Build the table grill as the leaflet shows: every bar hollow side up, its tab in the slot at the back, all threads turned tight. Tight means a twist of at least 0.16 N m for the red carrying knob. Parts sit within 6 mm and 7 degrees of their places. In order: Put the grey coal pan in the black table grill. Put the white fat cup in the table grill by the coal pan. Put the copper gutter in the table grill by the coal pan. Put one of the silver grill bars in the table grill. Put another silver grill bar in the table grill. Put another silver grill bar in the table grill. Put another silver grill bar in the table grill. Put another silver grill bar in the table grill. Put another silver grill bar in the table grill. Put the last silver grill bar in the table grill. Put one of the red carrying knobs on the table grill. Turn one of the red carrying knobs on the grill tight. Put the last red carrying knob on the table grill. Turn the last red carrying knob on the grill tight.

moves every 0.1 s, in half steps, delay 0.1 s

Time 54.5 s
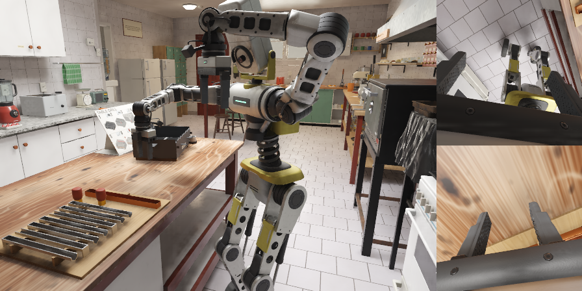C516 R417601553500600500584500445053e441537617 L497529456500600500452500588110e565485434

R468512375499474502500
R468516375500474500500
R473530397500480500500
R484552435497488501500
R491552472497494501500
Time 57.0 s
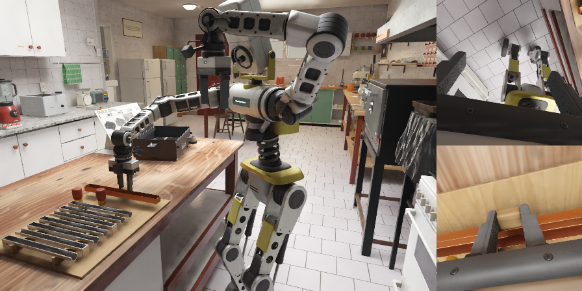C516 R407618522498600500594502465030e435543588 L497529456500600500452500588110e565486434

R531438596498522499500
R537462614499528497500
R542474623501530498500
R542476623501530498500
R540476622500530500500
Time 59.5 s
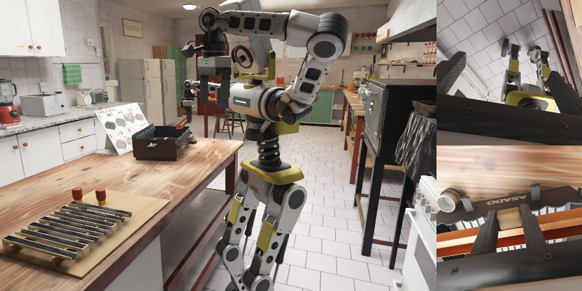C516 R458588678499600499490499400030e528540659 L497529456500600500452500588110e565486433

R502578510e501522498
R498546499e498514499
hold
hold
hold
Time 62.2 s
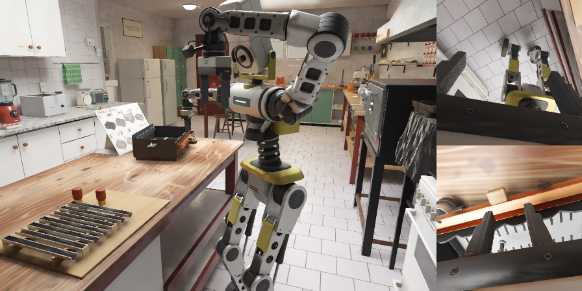C516 R450594672500600502476502403040e521540660 L497529456500600500452500588110e565486434

R405500410499540502490e413504508
R404506407497542501500e402496503
R404506407498542499500e398490497
R403506409500542500500e393490488
R403506409499542502500e393490479
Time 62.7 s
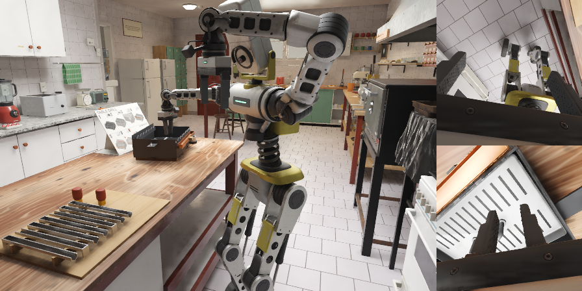C516 R424595647501600501442501419030e495539660 L497529456500600500452500588110e565486434

R403504409499542502500
R405506410499542502500
R404506407499542502500
R404508407499542502500
R405512410500542500500
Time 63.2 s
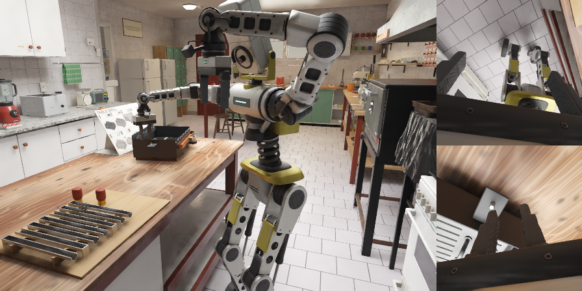C516 R398597622500600500415500448030e465535647 L497529456500600500452500588110e565486434

R422528426502534501500e418494429
R451550453501522503500e447502449
R477550478499510502500e474506475
R494528495499504502500
hold
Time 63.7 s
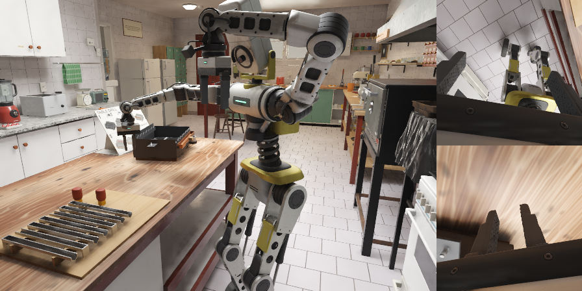C516 R386606610500600500407500465030e452536635 L497529456500600500452500588110e565486434

hold
R499500502
hold
hold
B500500504
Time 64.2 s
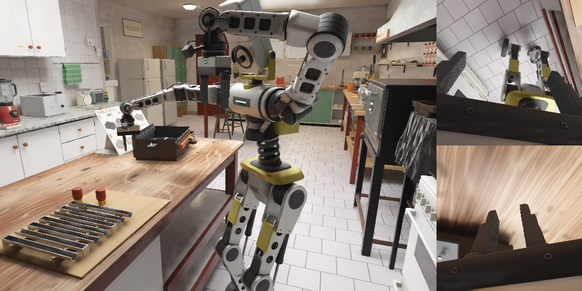C516 R386606610500600500407500465030e452535635 L497529456500600500452500588110e565486434

B500500514
B500500529
R499500497 L501500498 B500500545
R500498496 B500500557
L503500499 B500500565
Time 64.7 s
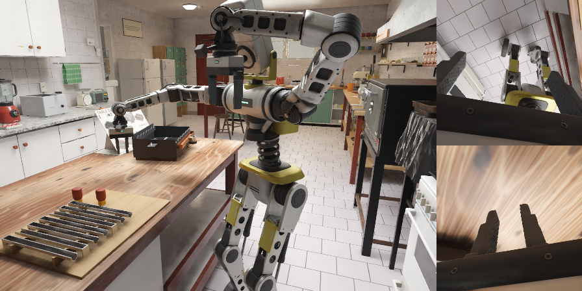C516 R380606593500600500411500455030e445536627 L507529451500600500443500582110e574486435

R501500498 L503500499 B500500570
B500500571
B500500568
B500500561
B500500550
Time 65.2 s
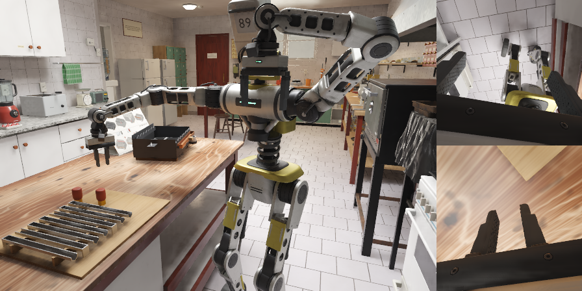C516 R373606545500600500427500432030e425536593 L534529444500600500423500564110e605486448

R499500502 B500500537
L497500501 B500500523
R498500504 B501500511
L497500501 B507500512
R499500502 B518500525
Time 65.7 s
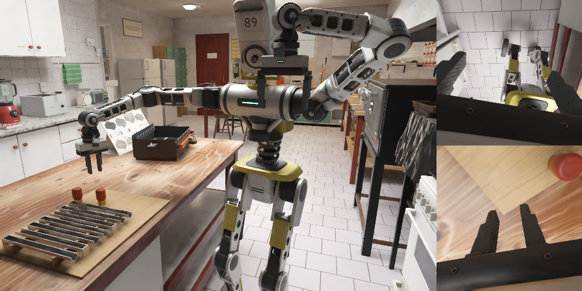C516 R373606530499600500433500426030e420536581 L542528443500600500417500556110e613486453

R500500496 B529501543
R500502491 B537502556
L502502496 B543503564
B545503568
B544503567
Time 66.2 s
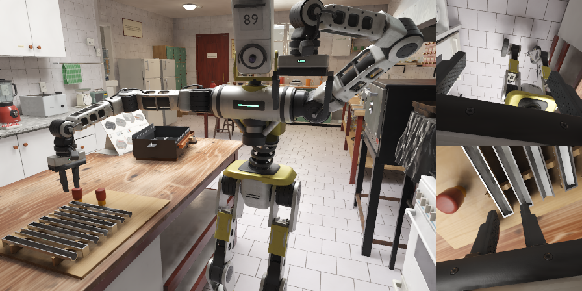C516 R370606476500600500450500413030e406536537 L554529426500600500408500538110e620486451

B540502561
B534501551
B524501537
B513501521
R499498506
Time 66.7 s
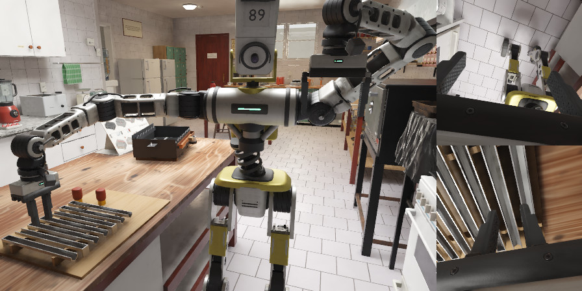C516 R376607432499600501465500406030e401536499 L566529415500600500402500522110e627486451

L498498504
hold
hold
hold
hold
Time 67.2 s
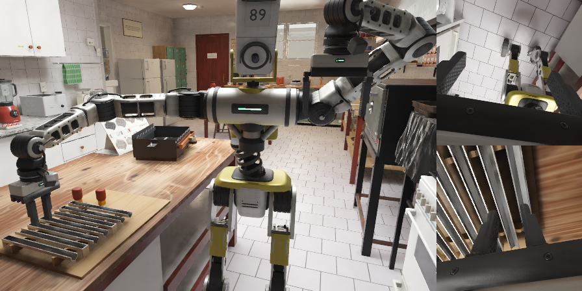C516 R376606434499600500465500406030e401536500 L565529415500600500402500522110e627486451

hold
R494512480
R488526464
R489540471500498500500
R493546490
R496550500
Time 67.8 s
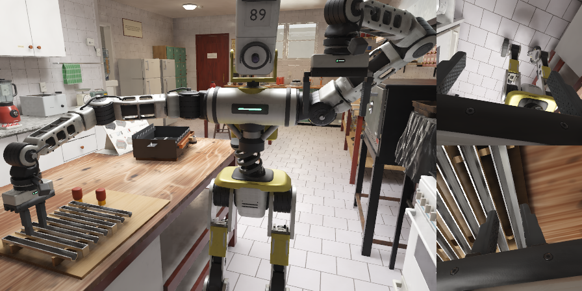C516 R374613428500600500466500406030e403539491 L565529415500600500402500522110e627486451

R496550500
R496548500
R497542501
R497524501
R500508500500500500470
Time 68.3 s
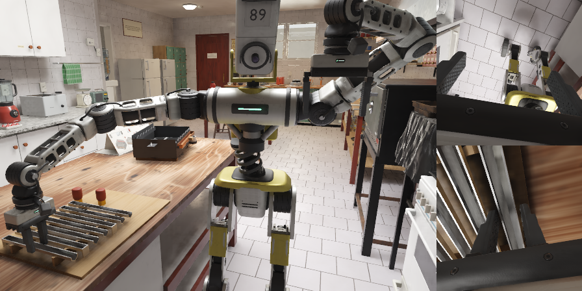C516 R373625429500600500466500406030e404543488 L565529415500600500402500522110e627486451

hold
hold
hold
R500494500
R500464500
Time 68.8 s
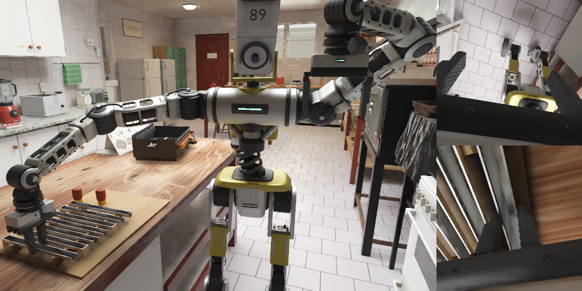C516 R373626429500600500466500406022e404543488 L565529415500600500402500522110e627486451

R498430504500498500500
R488410525500490500500
R477410555500478500500
R463432584500466500500
R457454601500460500500
